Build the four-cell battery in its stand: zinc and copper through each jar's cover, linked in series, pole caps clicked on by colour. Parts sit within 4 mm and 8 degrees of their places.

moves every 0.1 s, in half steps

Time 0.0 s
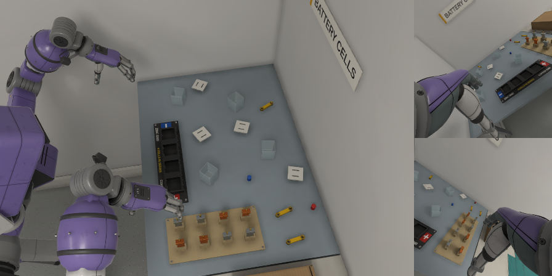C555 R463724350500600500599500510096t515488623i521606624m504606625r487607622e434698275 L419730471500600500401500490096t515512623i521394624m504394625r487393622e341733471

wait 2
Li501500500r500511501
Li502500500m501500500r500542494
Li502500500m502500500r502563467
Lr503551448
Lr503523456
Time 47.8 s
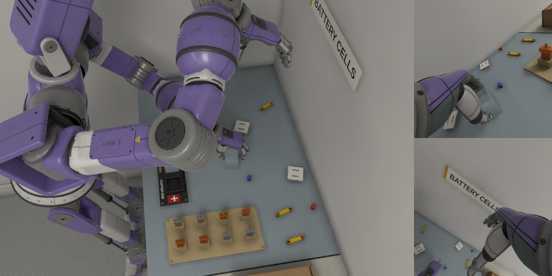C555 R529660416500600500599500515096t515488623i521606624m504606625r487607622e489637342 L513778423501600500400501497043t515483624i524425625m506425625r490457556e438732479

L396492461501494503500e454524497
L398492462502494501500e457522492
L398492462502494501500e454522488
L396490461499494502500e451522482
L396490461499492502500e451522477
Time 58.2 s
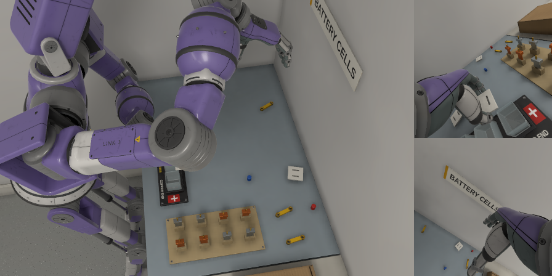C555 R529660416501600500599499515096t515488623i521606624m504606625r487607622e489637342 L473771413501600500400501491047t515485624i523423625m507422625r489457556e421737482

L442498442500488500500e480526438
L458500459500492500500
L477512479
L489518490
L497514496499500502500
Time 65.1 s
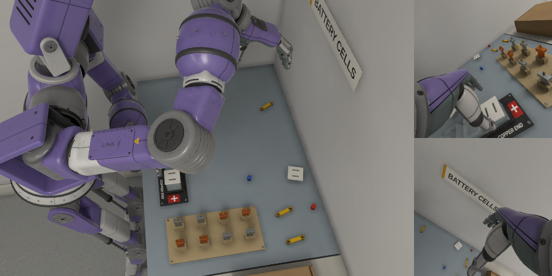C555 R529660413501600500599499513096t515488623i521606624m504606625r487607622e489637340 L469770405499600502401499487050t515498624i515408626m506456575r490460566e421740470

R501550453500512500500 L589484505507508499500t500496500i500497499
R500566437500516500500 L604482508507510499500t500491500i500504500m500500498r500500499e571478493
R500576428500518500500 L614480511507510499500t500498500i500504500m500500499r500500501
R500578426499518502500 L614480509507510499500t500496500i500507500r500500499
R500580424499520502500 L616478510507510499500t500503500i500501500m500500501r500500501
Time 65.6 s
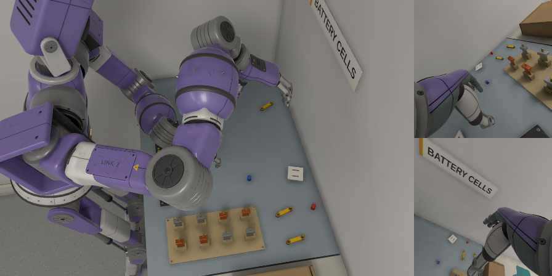C555 R530677398501600500600499499096t515488623i521606624m504606625r487607622e487646326 L496765407499600509400500495042t515491624i515413626m506456574r490460566e438735468

R501578427500520500500 L610480509507510499500e568464490
R500580426500520500500 L614480511507510499500e568458490
R500580426499518502500 L612480510507512499500
R500582428499518502500 L612478510508512497500
R500586433500516500500 L610480509508510497500
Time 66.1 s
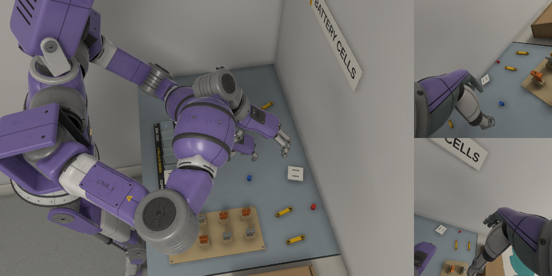C555 R530695381500600500599500484096t515488623i521606624m504606625r487607622e481657311 L522760410500599515400500504043t515493624i515413626m506456574r490460566e455725464

R500590437500516500500 L614480509508510497500
R500590446500514500500 L614480509505510498500
R501582462500510500500 L610482509505510498500
R499572475500506500500 L607482510506510496500e555426458
R499552488 L586486508506508496500e548426464
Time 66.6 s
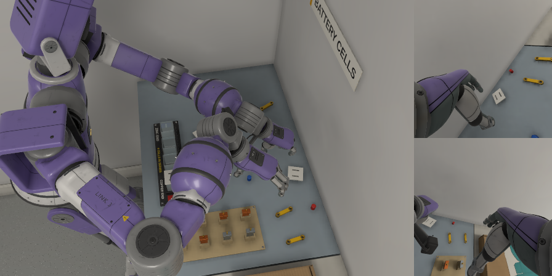C555 R530719367500600500596500472096t515488623i521606624m504606625r487607622e476667304 L554755413502598522401499513044t515493624i515413626m506456574r490460566e470709453

R500536496 L565490508505506498500e536438469
R500516500 L538506504503504499500e519464476
R500504500 L519514503e507484486
L506510501e501494494
hold
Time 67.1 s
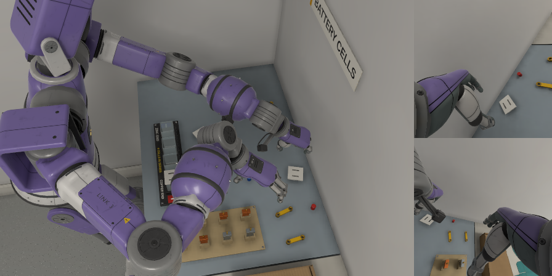C555 R530724366501600500596500472096t515488623i521606624m504606625r487607622e475669303 L563755414504597524401500516044t515493624i515413626m506456574r490460566e475700448

hold
hold
R500508500499500502500 L500510500e500510500
R500524500e507530499 L498528499499500502500e500536500
R498542499500500504500e511560496 L495548497e500568504
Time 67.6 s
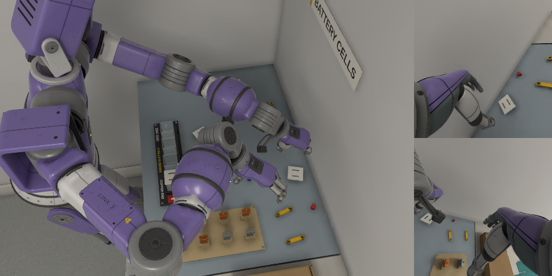C555 R530726366500600500596500472096t515488623i521606624m504606625r487607622e476671304 L563758414504597523401500516044t515493624i515413626m506456574r490460566e475702447

R498554499e512578495 L496558498501500503500e501586507
R500558500e512584495 L500558500e502590505
R500550500e511578496 L502548501e502584505
R500544500e508570497 L502542501e502578505
R500538500e508562497 L502536501e503572504
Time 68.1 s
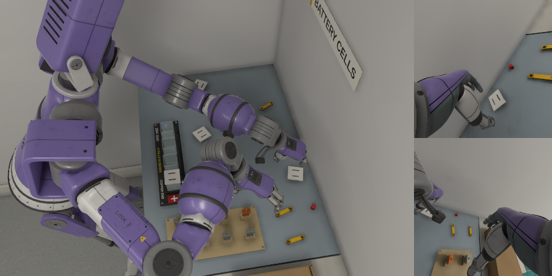C555 R530740366498600500596502472096t515488623i521606624m504606625r487607622e479691302 L563773414502597524401498516044t515493624i515413626m506456574r490460566e475724449

R500538500e507562499 L502536501e502568501
R500540500e507566499 L502540501501500498500e499570497
R502538501499500497500e506562501 L503536499e498564495
R502538501e504560500 L501536498e497562492
R502528501501500498500e504556500 L503526499501500498500e498558490
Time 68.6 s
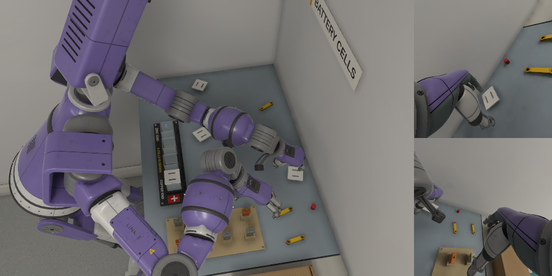C555 R530750366499600500596501472096t515488623i521606624m504606625r487607622e480708302 L563782414503597524401499516044t515493624i515413626m506456574r490460566e475741448

R500516500501500498500e504544500 Le497546487
R500504500e502524501 L503502499501500498500
hold
hold
hold
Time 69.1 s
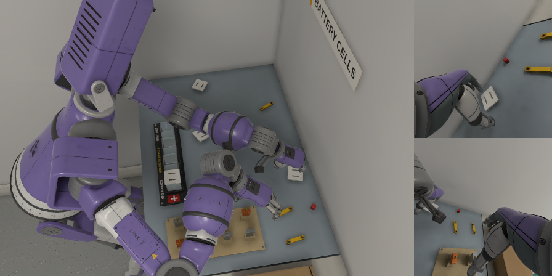C555 R530752366500600500596500472096t515488623i521606624m504606625r487607622e481713302 L564784414504597524401500516044t515493624i515413626m506456574r490460566e475747446

hold
L518510500
L537518498498502499500e526466493
L538528499e530462497
L526534502e521472499
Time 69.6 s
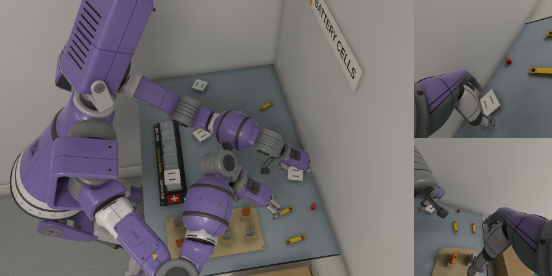C555 R530752366500600500596500472096t515488623i521606624m504606625r487607622e481713302 L569787414504597524401500517044t515493624i515413626m506456574r490460566e479742445

L510536503e512488499
L503528499e503494499
L499520502
hold
hold
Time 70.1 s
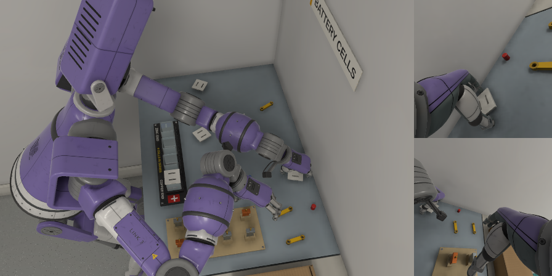C555 R530752366500600500596500472096t515488623i521606624m504606625r487607622e481713302 L570793414505597524401501517043t515493624i515413626m506456574r490460566e480740445

Lt500498500i500501500
Lt500495500i500504500
hold
Li500504500
L500504500t500496500i500504500
Lt500496500i500504500
Li500505500
Lt501496500
Lt501496500i500505500
Lt501496500i500505500
Lt501496500i500505500
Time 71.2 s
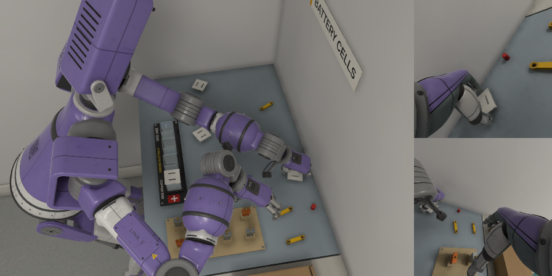C555 R530752366500600500596500472096t515488623i521606624m504606625r487607622e481713302 L570793414505597524401501517033t514486624i514421626m506456574r490460566e480740445

Lt501500500i501501500
Lt501494499i501507499m500500499r500500499
Lt502487499i502513498m500500497r500500497
L500500500t502483498i502516497
L501484503m500500497r500500497e505494512
L501464507t501483497i501516497m500500497r500500497e512490524
L500450518500498500500m500500497r500500497e516482539
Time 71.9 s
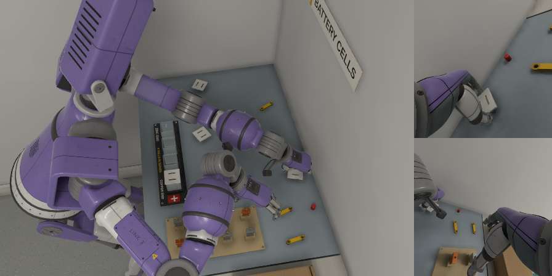C555 R530752366500600500596500472096t515488623i521606624m504606625r487607622e481713302 L571789415505597524401501517030t515485624i515423625m506456570r490460562e481739448

L500446531499496502500m500500497r500500497e516478553
L498452548499496502500e511480562
L494460564499494502500m500500497r500499497e502492566
L488466581500490500500e492502572
L481474596500488500500m500500497r500499498
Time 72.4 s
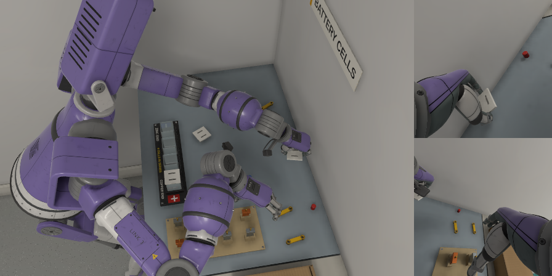C555 R530752366500600500596500472096t515488623i521606624m504606625r487607622e481713302 L569778428503597524401500512030t515485624i514423625m506456566r490459558e482736464

L473480603500488500500
L465486604499488502500m500499498r500499499
L457488597501488503500
L447486596502488501500
L437488589500488500500
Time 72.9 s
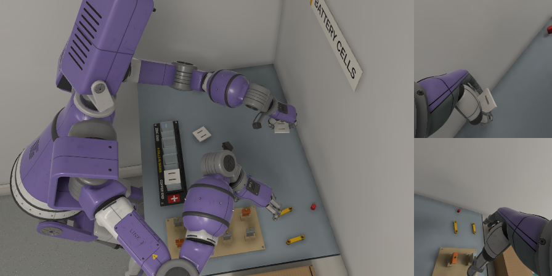C555 R530752366500600500596500472096t515488623i521606624m504606625r487607622e481713302 L559774454501597524400500502031t515485624i514423625m506455563r490458557e473740484

L431488584500488500500
L424488576501486503500
L418488568501488503500
L416490560499488502500
L417492552500490500500
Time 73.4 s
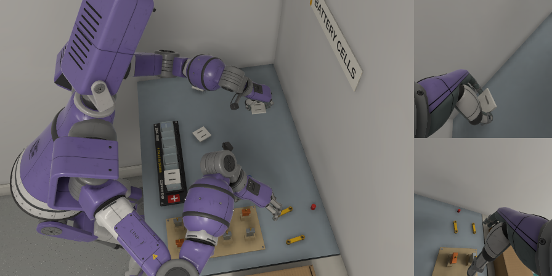C555 R530752366500600500596500472096t515488623i521606624m504606625r487607622e481713302 L539770473498597524400501491031t515485624i514423625m506455563r490458556e456743502

L434494536499492502500
L454500524501494503500
L476510512
L489518504
L497514501
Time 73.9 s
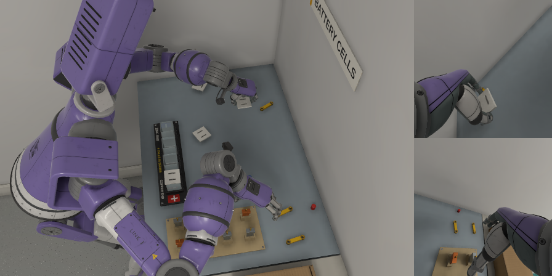C555 R530752366500600500596500472096t515488623i521606624m504606625r487607622e481713302 L528771478497597524401500487031t515485624i514423625m506455563r490458556e447743509

hold
L500502500t500483498i503516498m500500499r500499499
hold
B499500500
B493500500
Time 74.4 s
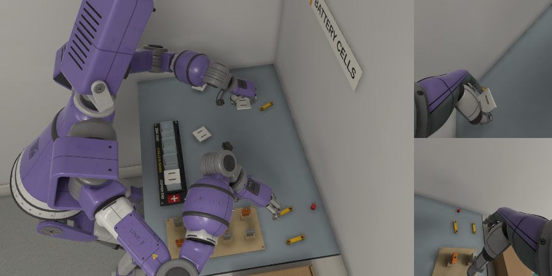C555 R530752366500600500596500472096t515488623i521606624m504606625r487607622e481713302 L528772478497597524401500487030t514484624i516423626m506455562r490457556e447743508

B482500500
B468499500
B456499500
B445499500
B439500500
